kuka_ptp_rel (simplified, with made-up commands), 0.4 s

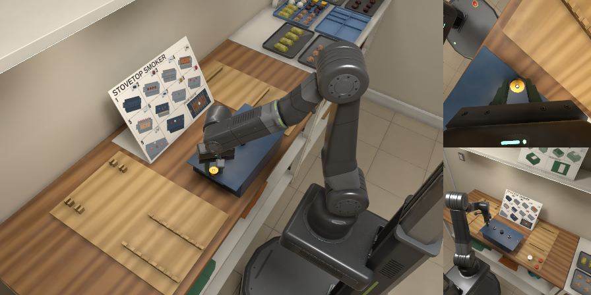R joints -26 26 101 0 53 -110, 448 119 103, 0 0 -100, 70 71 0, 36. Torso joints 396. Base. Camera 95 743 1036, 31 -58 -75, -84 -54 7

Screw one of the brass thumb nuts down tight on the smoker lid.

PTP_REL {A1 -0.01, A2 0.15, A3 -0.13, A4 -0.01, A5 0.04, A6 0.25}
GRIP(0.0)
